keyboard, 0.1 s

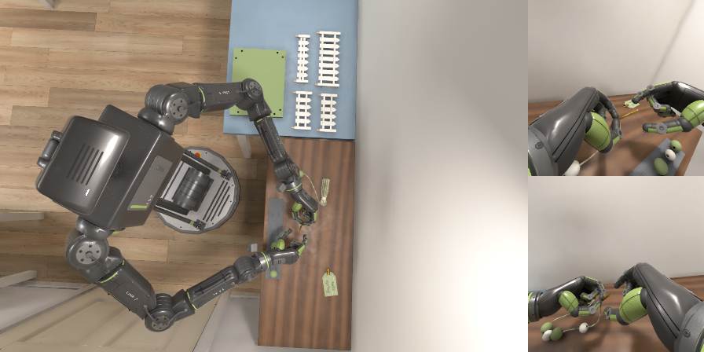R 120 1129 -88, 45 59 67, 89 -31 -33, 26, tips 15 18 125, 15 75 126, 6 44 74, -10 40 66, -21 39 60. L 146 1166 -55, -12 50 -86, -94 23 26, 0, tips 17 -38 106, 19 -51 108, 7 -45 63, -10 -43 56, -22 -42 51. Base. Camera 1263, 0 99 11, 100 0 0

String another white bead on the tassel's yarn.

R> a6 f2 s5 k2 q1 j1 x1 L> d11 r4 w16 e1
